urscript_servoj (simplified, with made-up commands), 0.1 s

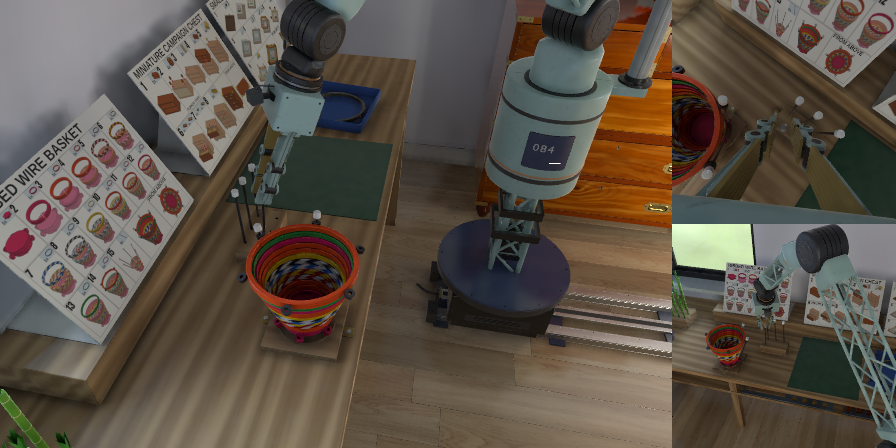R joints 43 42 94 -14 26 29, 696 -663 203, 17 -30 -94, -87 -50 0, 26. Torso joints 162. Base. Camera 1506 -341 859, -74 -15 -66, -20 98 0
servoj([0.7460, 0.7296, 1.6345, -0.2372, 0.4532, 0.4980])
rq_move(217)
set_torso([0.162])
set_base([0.000, 0.000, 0.0000])

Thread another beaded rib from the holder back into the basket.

servoj([0.7453, 0.7304, 1.6326, -0.2369, 0.4561, 0.4983])
rq_move(254)
set_base([0.000, 0.000, -0.0001])
